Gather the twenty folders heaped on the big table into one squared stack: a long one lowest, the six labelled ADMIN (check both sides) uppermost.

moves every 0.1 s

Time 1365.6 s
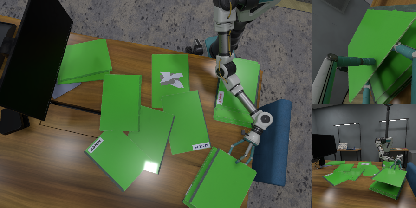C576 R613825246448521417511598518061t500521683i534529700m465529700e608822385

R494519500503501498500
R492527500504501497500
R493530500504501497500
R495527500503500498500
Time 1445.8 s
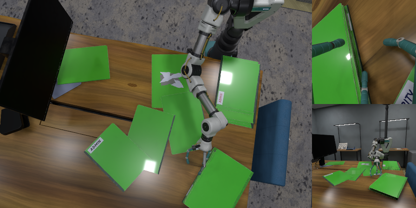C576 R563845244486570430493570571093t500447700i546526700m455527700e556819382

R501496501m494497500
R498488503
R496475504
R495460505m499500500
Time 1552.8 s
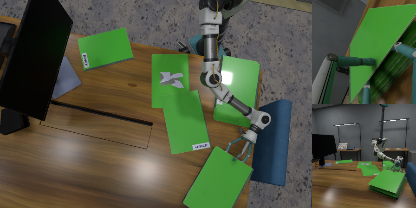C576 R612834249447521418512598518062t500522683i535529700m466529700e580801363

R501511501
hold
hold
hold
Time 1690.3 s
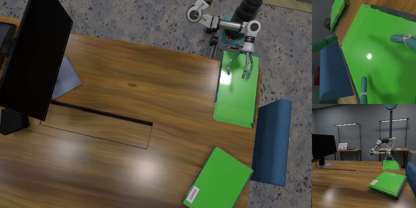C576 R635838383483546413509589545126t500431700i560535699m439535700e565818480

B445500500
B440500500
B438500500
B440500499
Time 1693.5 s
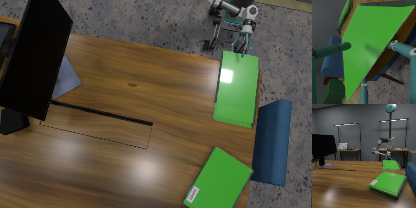C576 R642848418480529406506596529064t500462700i534520699m467520699e579820529

Ri501500500
Ri499499500m499499500
hold
Rt500511502
Rt500520497
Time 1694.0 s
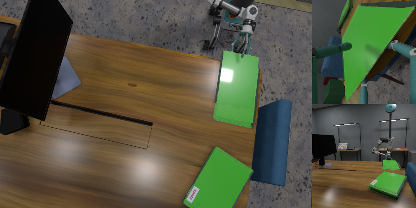C576 R642848418480529406506596529061t500467701i534520700m466520700e579820529

Rt500522495
Rt500521494
Rt500520493
Rt500517494
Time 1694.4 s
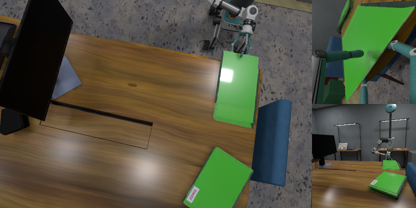C576 R642848418480529406506596529042t500496692i534520700m466520700e579820529

Rt500516495
Rt500513496
Rt500513496
Rt500513495
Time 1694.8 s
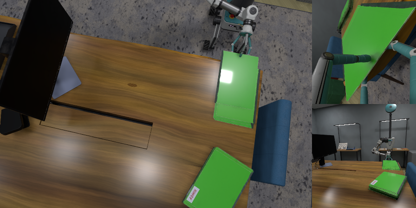C576 R642848418480529406506596529048t500512688i534521700m466521700e579820529

Rt500513495
Rt500514494
Rt500515492
Rt500517489
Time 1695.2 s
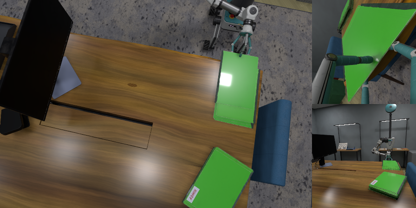C576 R642848418480529406506596529054t500517687i534525700m466525700e579820529

Rt500518488
R501498501t500518488
R501490501
R501479501499500500500
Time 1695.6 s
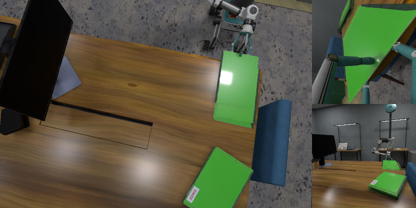C576 R642846418480529406506596529059t500520685i534528700m466527700e579820529

R501465499497500500500
R500455490495502501500
R499450472495506501500
R499450455495510501500
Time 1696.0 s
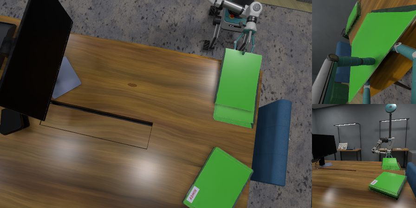C576 R642832412477525406506597524062t500521684i534530700m465529700e579817525

R498452443496512501500e532483454
R498456437497513501500e538480451
R497464433497514501500e544479451
R497478430498515501500e551481454
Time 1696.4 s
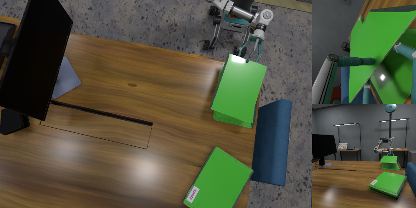C576 R640818391462522410509598520062t500522684i535530700m465529700e592812509

R497498430499515501500e557484459
R497511436499514501500e558487466
R497518450499511500500e550490475
R498515465499507500500
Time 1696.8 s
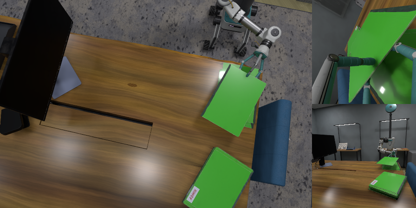C576 R638820370448521417511598518062t500522684i534530700m465530700e611807497

R499510482
hold
R500502499
hold
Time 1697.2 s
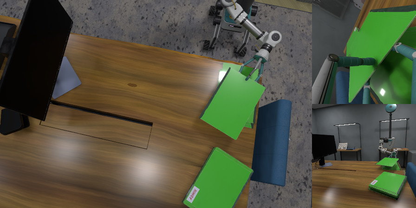C576 R637822367447521418512598518062t500522684i535530700m465529700e616806495

hold
B501500500
B506500500
B514500500
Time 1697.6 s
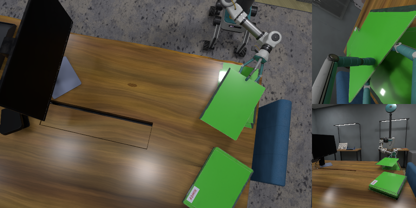C576 R637822366447521418512598517062t500522684i535530700m465529700e616806494

B523500500
B532500500
B539500499
B546500499
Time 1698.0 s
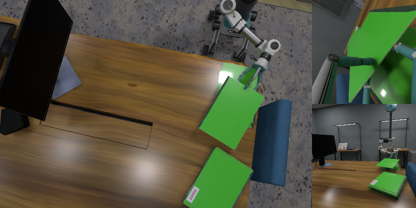C576 R633822351447521418512598518062t500522684i535530700m465529700e613806481

B552500500
B557500500
B561500500
B565500500
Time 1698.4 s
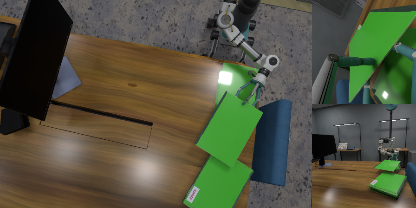C576 R628822326447521418512598518062t500522684i535530700m465529700e608806457

B568500500
B569500499
B569500499
B568500500
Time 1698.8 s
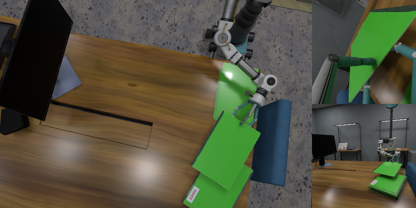C576 R621822296447521418512598518062t500522684i535530700m465529700e602806427

B567500500
B564500500
B560500500
B555500499
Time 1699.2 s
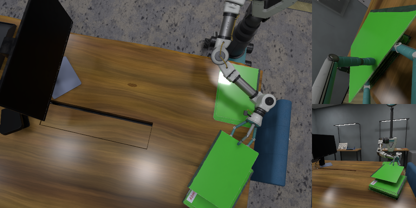C576 R616822269447521418512598518062t500522684i535530700m465529700e596806400

B549500499
B543502500
B536504502
B529503501
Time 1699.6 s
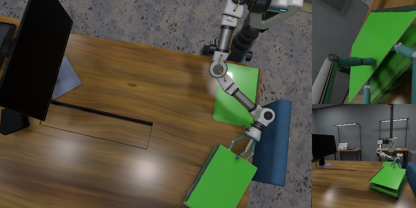C576 R614822250447521418511598518063t500522684i535530700m465530700e593806380

B520500500
Rt500511494 B511497499
Rt500514492
Rt500514491
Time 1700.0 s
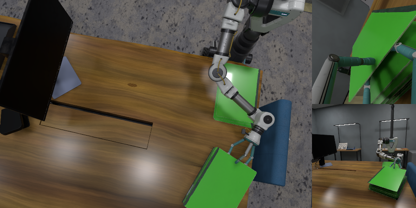C576 R611822247447521418512598518063t500522685i535531700m465530700e590806375

Rt500516488
R503500500499500501500t500517487
Rt500517487
hold
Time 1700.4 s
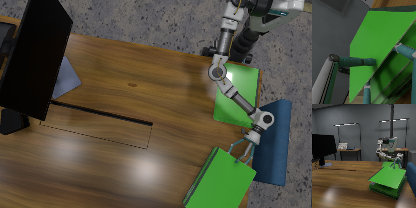C576 R611822247447521418512598517065t500523683i535531700m465531700e591806375

hold
hold
R503508504499500501500
R505517506498500502500
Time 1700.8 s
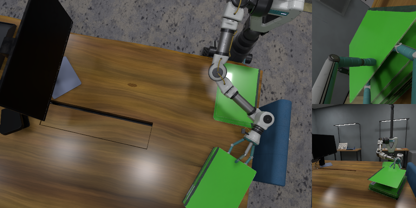C576 R611823247447520418511598517065t500524683i535531700m465531700e591806375

R507524508
R507526508498500502500
R505523506
R503519504
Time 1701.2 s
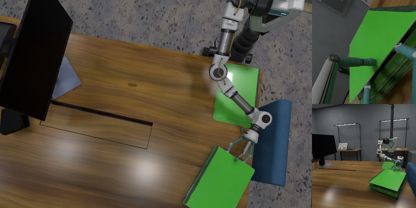C576 R613831250446518418510598515065t500524683i535531700m465531700e593810377

R502511502
hold
R501502501
hold
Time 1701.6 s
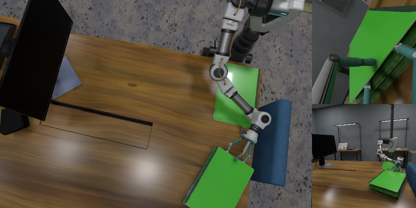C576 R613833250446518418509598515065t500524683i535531700m465531700e594811377

hold
Rt500481511i504502500m496502500
Ri505503500m495503500
R501500501t500481510i507504500m493504500
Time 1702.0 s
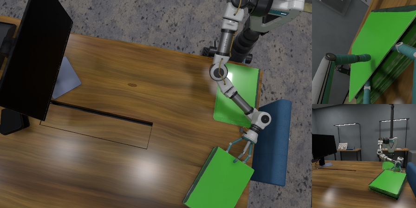C576 R613833250446518418509598515059t500507693i538533700m462533700e594811377

Rt500487506i502502500m496503500
Rt500498501i499499500m501499500
Rt500502499i495497500m505497500
Rt500506498i492495500m508495500
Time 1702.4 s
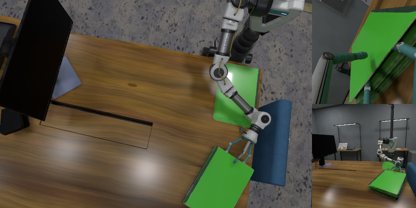C576 R613833250446518418509598515056t500503695i538533700m462533700e594811377

Rt500503499i495496500m507496500
Ri499499500m502499500
Ri502501500m498501500
Ri503501500m496502500
Ri502501500m497501500
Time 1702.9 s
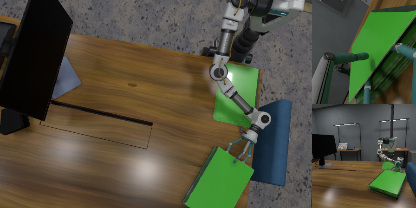C576 R613833250446518418509598515055t500506694i536532700m464532700e594811378

Ri502501500
Ri502500500
Ri502500500
Ri501500500
Ri499500500m500499500
hold
Rm500498500
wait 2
R500498499508500495500t500463505i491484499m513485499
R498496498516500490500i496486499m510486499
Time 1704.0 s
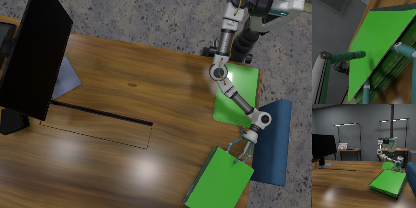C576 R613834249447523419512597519050t500486698i533525700m469524700e593811377

R497493496523500485500t500461504i503492500m503489500
R498493497525500483500t500476501i510503500m489498500
R504493502522500485500m487501500
R510495510516500489500i504502500m488502500
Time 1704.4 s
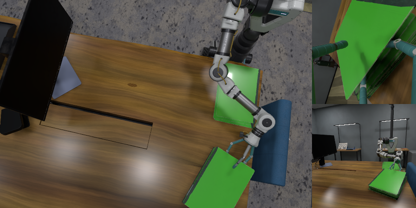C576 R613833250453552429528585544079t500453700i541524700m461520699e593806374

R514494518511500493500m492503500
R514490521508500495500m495503500
R514476521507500496500
R513463520507500496500m500501500
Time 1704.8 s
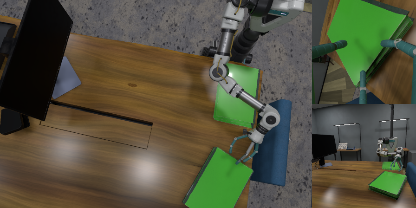C576 R617829256457562434533579552084t500453700i541524700m455523699e593805374

R511459516506500496500m503501500
R509465513505500497500m504501500
R505477508
hold
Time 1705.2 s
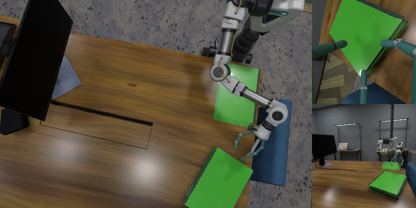C576 R620818260459567437536575556082t500453700i541524700m459524699e593800371

hold
hold
hold
R496501496505494497500t500497500i503502500m498501500
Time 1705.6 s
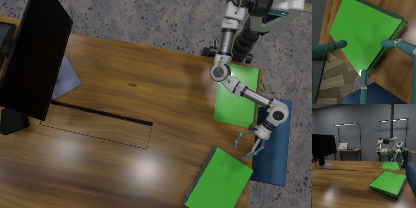C576 R620818261460567438536574557082t500452700i541524700m459524699e593800371

R490502491511488494500t500492500i507504500m493504500
R484503487517482491500t500487500i512507500m488507500
R483504485520479490500t500484500i514508500m485508500
R485504486519479491500t500486500i512507500m488507500
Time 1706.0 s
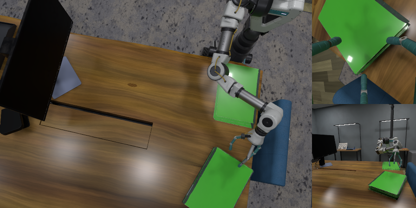C576 R616820256478581446529558576114t500436700i555531700m445532700e588795370

R488502488516482493500
R493501492511488496500m497502500
hold
hold
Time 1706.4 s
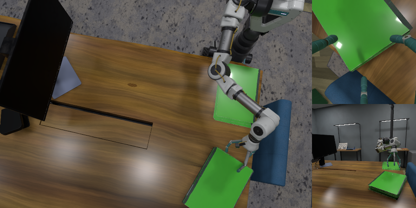C576 R614821254489588455520547586125t500431700i559534700m440535700e588788367

hold
R501500501
hold
B497500500
B488500500
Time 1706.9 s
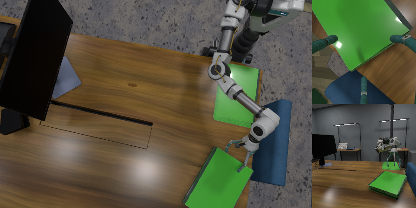C576 R614821254489588455520547586125t500431700i559534700m440535700e588788368

B475500500
B462500500
B451500500
B444500500
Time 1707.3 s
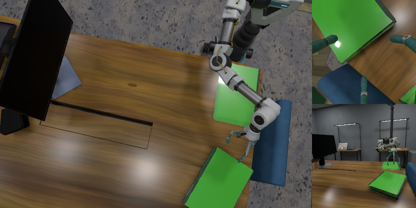C576 R617821270489588455520547586125t500431700i559534700m440535700e591788383

B439500500
B438502500
B439502500
B444501500
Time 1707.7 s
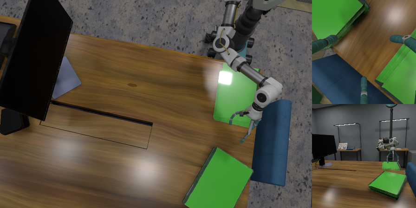C576 R624821296489588454520547586125t500431700i559534700m440535700e598787409

B452499499
B462498499
B474498499
B487499500
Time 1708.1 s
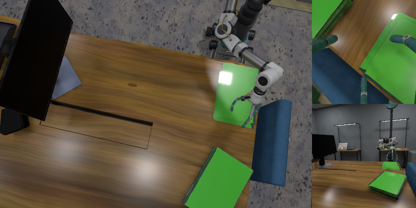C576 R626821314489588454521547586125t500431700i559534700m440535700e600788426

hold
hold
hold
hold
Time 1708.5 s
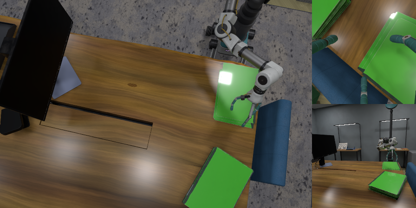C576 R626821314489588455521547586125t500431700i559534700m440535700e600788427

hold
hold
R499513494
R498526487
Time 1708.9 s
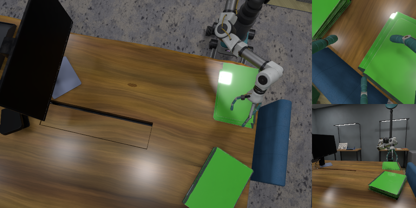C576 R626822313489588454521547586125t500431700i559534700m440535700e601788427

R496542479
R496549476
R496547479499499500500
R497541484499498501500
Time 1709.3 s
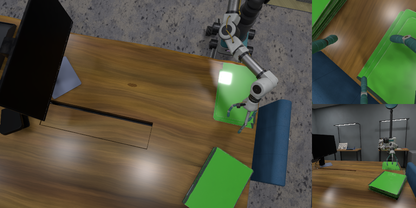C576 R625837306489589455521546586125t500431700i559534700m440535700e607788426

R498532492
R500524497500498501500
R501515500500498501500
R501508502
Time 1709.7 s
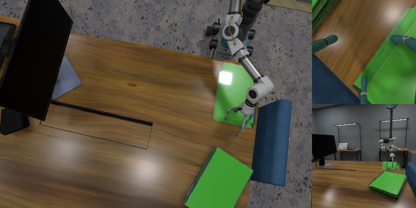C576 R624846303489588455518547587125t500431700i559534700m440535700e610790426

R502503507
R503501513
R504501519
R505501525500500499500
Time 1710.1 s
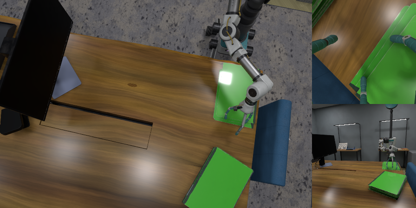C576 R625846306489588454517547587124t500431700i559534700m440533700e607793428

R506501531m499503500
R508501537500500499500i501501500
R509501541
R509501541i501502499
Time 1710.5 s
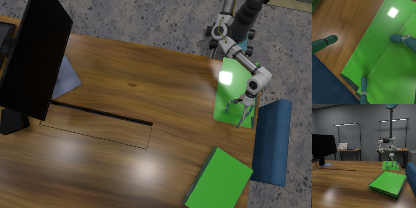C576 R627846317490588454518547586125t500431700i560533700m440534700e598801434

R508500535i501503499m499502499
R507496528
R506485520500500500500m499503500
R505475518498500501500m500500501
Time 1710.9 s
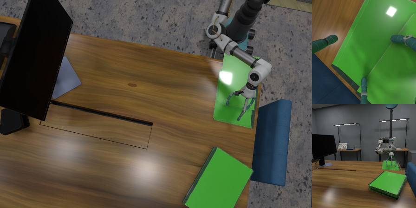C576 R629845328490588454518547586127t500431700i560536699m439536699e592806438

R508477533490500502500i500499500m501499500
R512487553482500504500m501498500
R515499572475500506500
R518504581472500506500e469549564
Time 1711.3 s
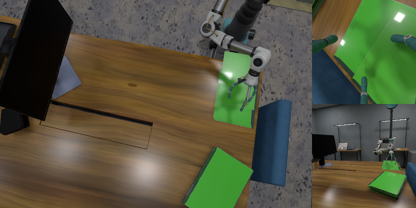C576 R631838341487579440516562577126t500431700i561535699m440535699e584814448

R519507583471500506500
R519507580472500505500
R516506567476500505500
R513505552481500504500
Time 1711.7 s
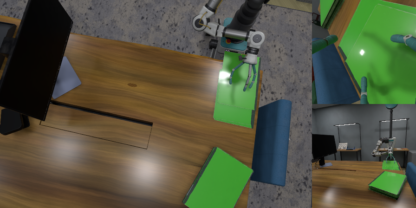C576 R636839366483555418511584553126t500431700i561535699m440535699e576828470

R509503531
R506502515494500501500
R503501505
hold
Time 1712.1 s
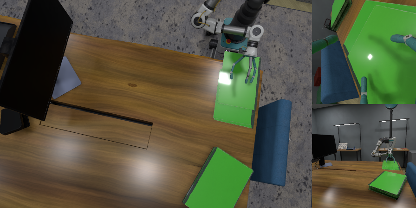C576 R639839374482545413510589544126t500431700i561535699m440535699e575831476

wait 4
R501501500
hold
hold
hold
B498500500
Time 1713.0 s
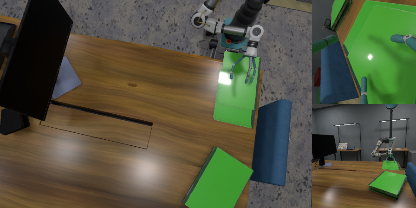C576 R639839374482545413510589544126t500431700i561535699m440535699e575831476

B489500500
B476500500
B463499500
B452499501
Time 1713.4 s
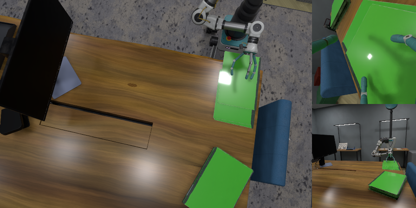C576 R640839383482545413510589544126t500431700i561535699m440535699e577831485

B444499501
B440499500
B438500500
B440500501
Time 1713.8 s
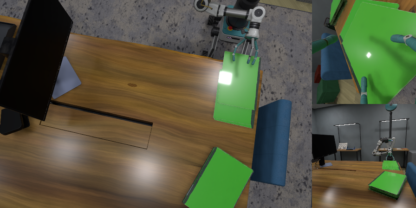C576 R646839408482545413510589544126t500431700i561535699m440535699e582831510

B445499501
B452499500
B462500500
B475500500
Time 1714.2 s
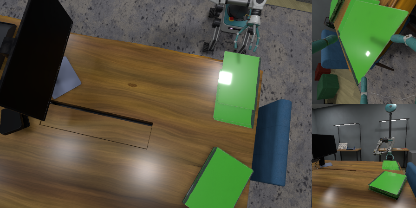C576 R650839430482545413510589544126t500431700i561535699m440535699e586831531

R501502499 B488500500
hold
hold
hold
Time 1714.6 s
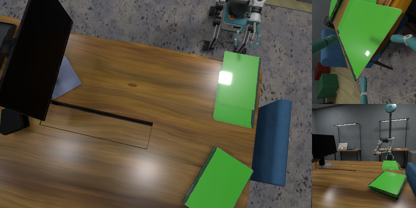C576 R651839432482545413510589544126t500431700i561535699m440535699e587831534

hold
hold
hold
R500512500496500501500t500502499i495497500m504498500
